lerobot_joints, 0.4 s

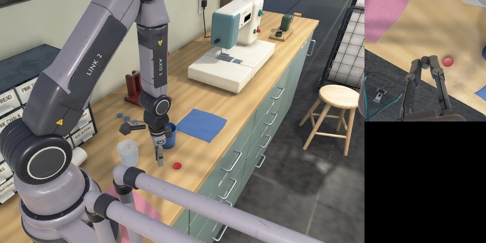R joints 12 42 141 3 -3 24, 271 -56 106, -1 0 -100, 63 78 -1, 13. Camera -144 -407 684, 65 42 -63, 54 -84 0
{"j1.pos": 11.6, "j2.pos": 42.0, "j3.pos": 141.0, "j4.pos": 3.4, "j5.pos": -2.6, "j6.pos": 23.8, "grip.pos": 14}

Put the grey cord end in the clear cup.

{"j1.pos": -6.7, "j2.pos": 39.9, "j3.pos": 141.0, "j4.pos": 4.4, "j5.pos": -0.5, "j6.pos": 41.1, "grip.pos": 10}
